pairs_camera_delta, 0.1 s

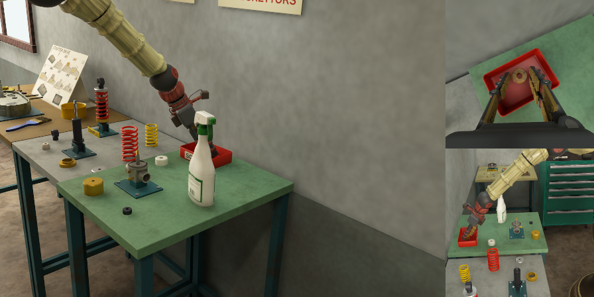R -50 3 1380, 44 76 49, 34 36 -87, 46. Camera 539, 5 -93 -36

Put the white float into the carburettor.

position x=+0 y=-4 z=-2 grip=+6
